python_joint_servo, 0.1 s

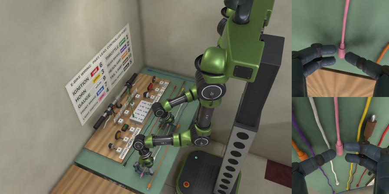R joints -43 11 69 11 -114 51, 362 7 3, 15 -32 -94, 99 3 14, 13, tips 0 -16 130, 12 14 131, -12 15 131. L joints 22 -5 87 -27 -104 -19, 368 422 3, 18 31 -93, -98 7 -16, 13, tips 0 16 130, 12 -15 130, -12 -15 131. Torso joints 753. Base. Camera -37 996 1390, 34 -61 -72, -90 -43 -7
right.servo_j([-0.757, 0.187, 1.203, 0.185, -1.988, 0.894])
right.gripper.move(0.013)
right.move_thumb(0.000, -0.016, 0.130)
right.move_index(0.012, 0.014, 0.131)
right.move_middle(-0.012, 0.015, 0.131)
left.servo_j([0.378, -0.085, 1.524, -0.478, -1.818, -0.333])
left.gripper.move(0.013)
left.move_thumb(0.000, 0.016, 0.130)
left.move_index(0.012, -0.015, 0.130)
left.move_middle(-0.012, -0.015, 0.131)
torso.move(0.753)
base.move(0.000, 0.000, 0.000)

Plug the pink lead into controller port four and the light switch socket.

right.servo_j([-0.749, 0.210, 1.129, 0.196, -1.950, 0.879])
right.move_thumb(0.000, -0.015, 0.130)
right.move_middle(-0.012, 0.014, 0.131)
left.servo_j([0.373, -0.062, 1.456, -0.476, -1.804, -0.307])
left.gripper.move(0.014)
left.move_index(0.012, -0.015, 0.131)
left.move_middle(-0.012, -0.015, 0.130)
